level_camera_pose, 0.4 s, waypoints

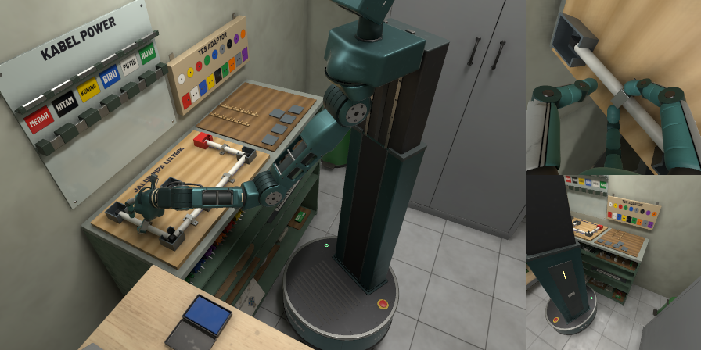R -450 919 784, -53 84 13, 77 54 -35, 39, tips 0 -33 152, 22 13 151, -22 13 153. Base. Camera 1823, -4 68 73, 100 6 0
R388730446447584513577554465039t500500500i500500500m500500500 B500500500

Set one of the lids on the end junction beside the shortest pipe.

R393720454447584513577554466078t500484500i519511501m481510500
